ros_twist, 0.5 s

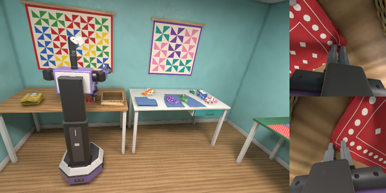R 512 -109 23, -7 6 -100, -70 71 9, 16. L 376 -114 23, 3 3 -100, -70 -71 -4, 7. Base. Camera -1437 -383 881, 89 -22 -39, -20 -98 9

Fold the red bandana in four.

right_twist: {linear: {x: 0.016, y: -0.016, z: 0.011}, angular: {x: -0.02, y: -0.05, z: 0.00}}
right_gripper: {position: 0.042}
left_twist: {linear: {x: -0.017, y: -0.017, z: 0.012}, angular: {x: 0.03, y: -0.02, z: -0.02}}
left_gripper: {position: 0.030}
cmd_vel: {linear: {x: 0.000, y: 0.000}, angular: {z: 0.000}}
